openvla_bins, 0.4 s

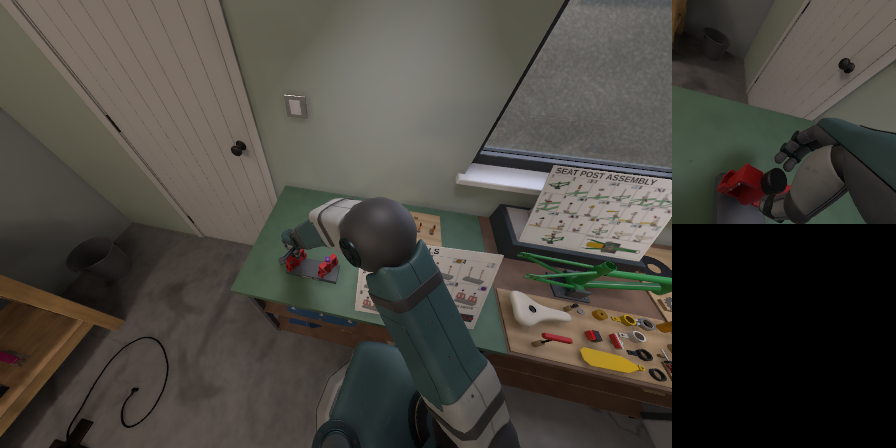R -158 102 837, 1 64 77, -58 -62 53, 41, tips 15 19 125, 24 74 125, 7 74 125. Base. Head 25 52. Camera 858, 0 -62 -79

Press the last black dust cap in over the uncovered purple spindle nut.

151 100 132 129 135 144 110 128 128 128 128 128 128 128 128 128 128 128 128 128 128
